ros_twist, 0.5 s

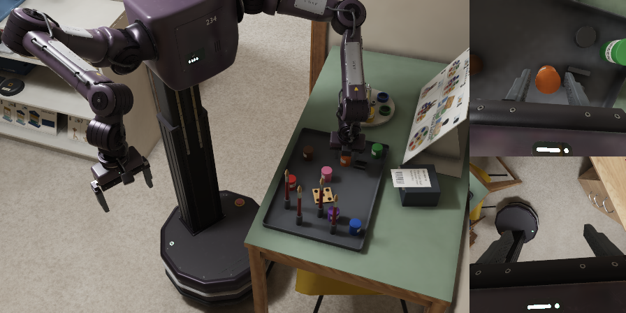R 425 -420 429, 0 0 -100, 0 -100 0, 110. L 416 339 42, -16 18 -97, 73 69 0, 52. Base. Camera 1310 -626 1447, -59 35 -73, 57 82 -8

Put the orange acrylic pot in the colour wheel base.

right_twist: {linear: {x: 0.000, y: 0.000, z: 0.000}, angular: {x: 0.00, y: 0.00, z: 0.00}}
right_gripper: {position: 0.110}
left_twist: {linear: {x: 0.000, y: 0.000, z: 0.000}, angular: {x: 0.00, y: 0.00, z: 0.00}}
left_gripper: {position: 0.046}
cmd_vel: {linear: {x: 0.000, y: 0.000}, angular: {z: 0.000}}
